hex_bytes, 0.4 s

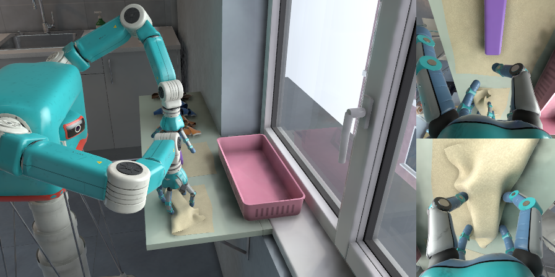R -103 744 978, 9 100 4, -94 7 35, 82, tips 0 -47 124, 47 0 123, 0 48 124, -47 0 123. L -133 670 1212, -1 100 0, 57 1 82, 35, tips 0 24 123, 96 0 109, 0 -24 123, -92 0 112. Base. Camera 768, 0 47 88, 100 1 0

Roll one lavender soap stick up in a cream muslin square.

8008008008008008006E68008378007BE8008008007BD80083F800800800800800800800800B86800800800800800800800800800800800800800800800
